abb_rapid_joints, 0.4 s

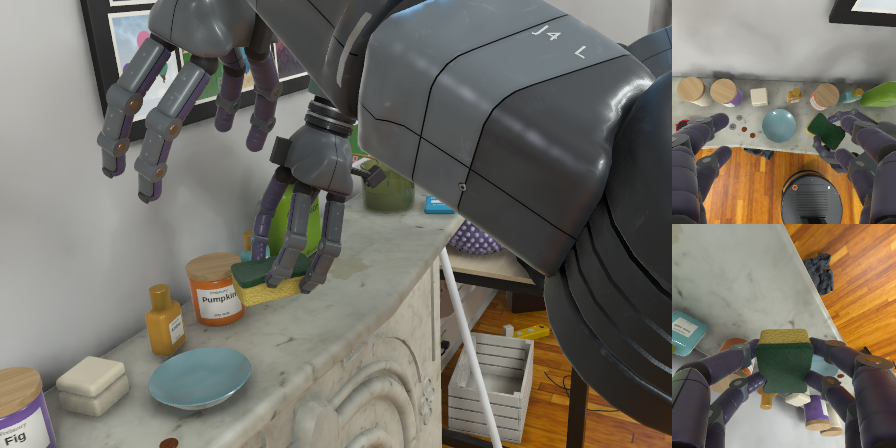R joints 62 4 -57 68 -128 81 88, 688 198 98, 26 31 -92, -79 61 -1, 47, tips 22 -32 176, 22 34 177, -22 33 177, -22 -33 176. L joints 57 62 -30 98 -112 96 -67, 678 336 284, 44 -4 -90, 0 -100 4, 132, tips 22 76 176, 22 -75 176, -22 -75 176, -22 75 176. Torso joints 878. Camera 251 774 417, 49 -80 -35, -86 -50 -7
T_ROB_R: MoveAbsJ [62.5,4.0,-56.6,68.2,-128.4,81.2,88.4], vmax, fine, tool0;
T_ROB_R: g_MoveTo 47.0;
T_ROB_R: Set_thumb [22.1,-32.2,176.5];
T_ROB_R: Set_index [22.1,34.0,176.5];
T_ROB_R: Set_middle [-22.1,33.3,176.5];
T_ROB_R: Set_ring [-22.1,-32.8,176.3];
T_ROB_L: MoveAbsJ [56.7,61.5,-30.4,98.1,-111.7,95.7,-67.5], vmax, fine, tool0;
T_ROB_L: g_MoveTo 131.5;
T_ROB_L: Set_thumb [22.1,75.9,176.4];
T_ROB_L: Set_index [22.1,-74.8,176.3];
T_ROB_L: Set_middle [-22.1,-75.3,176.1];
T_ROB_L: Set_ring [-22.1,75.1,175.9];
Set_torso [878.3];

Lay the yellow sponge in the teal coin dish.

T_ROB_R: MoveAbsJ [65.4,-7.1,-57.6,53.9,-130.0,76.1,85.4], vmax, fine, tool0;
T_ROB_R: g_MoveTo 32.0;
T_ROB_R: Set_thumb [22.1,-28.3,176.0];
T_ROB_R: Set_index [22.1,28.9,176.1];
T_ROB_R: Set_middle [-22.1,29.5,175.9];
T_ROB_R: Set_ring [-22.1,-29.8,175.7];
T_ROB_L: MoveAbsJ [52.2,70.9,-24.6,96.4,-106.3,94.5,-75.5], vmax, fine, tool0;
T_ROB_L: g_MoveTo 132.2;
T_ROB_L: Set_index [22.1,-75.2,176.2];
T_ROB_L: Set_middle [-22.1,-76.0,176.0];
T_ROB_L: Set_ring [-22.1,75.3,175.9];
